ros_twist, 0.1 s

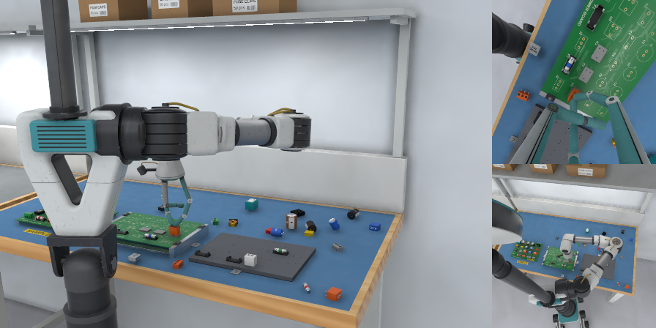R 343 -130 73, 1 0 -100, 94 -35 1, 30, tips 0 53 154, 5 2 197, -6 2 197. Base. Camera -1000 -470 599, 97 8 -25, 8 -100 -2

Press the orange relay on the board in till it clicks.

twist: {linear: {x: -0.115, y: 0.100, z: 0.084}, angular: {x: -0.14, y: 0.03, z: 0.08}}
gripper: {position: 0.031}
thumb: {thumb_x: 0.000, thumb_y: 0.000, thumb_z: 0.000}
index: {index_x: 0.000, index_y: 0.000, index_z: 0.000}
middle: {middle_x: 0.000, middle_y: 0.000, middle_z: 0.000}
cmd_vel: {linear: {x: 0.000, y: 0.000}, angular: {z: 0.00}}
